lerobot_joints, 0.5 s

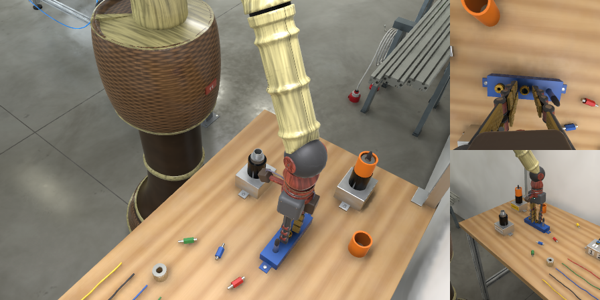R joints 27 48 30 69 0 32 -27, 618 -298 48, 0 0 -100, 0 -100 0, 32. Torso joints 410. Base. Camera 738 -794 883, -35 57 -74, 85 52 0
{"j1.pos": 27.0, "j2.pos": 48.3, "j3.pos": 30.0, "j4.pos": 69.0, "j5.pos": 0.2, "j6.pos": 32.3, "j7.pos": -27.2, "grip.pos": 24, "t1.pos": 410.4, "forward.pos": 0.0, "left.pos": 0.0, "turn_left.pos": 0.0}

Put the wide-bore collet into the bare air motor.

{"j1.pos": 27.0, "j2.pos": 48.2, "j3.pos": 30.0, "j4.pos": 69.1, "j5.pos": 0.2, "j6.pos": 32.3, "j7.pos": -27.2, "grip.pos": 0, "t1.pos": 410.4, "forward.pos": 0.2, "left.pos": 0.0, "turn_left.pos": 0.0}
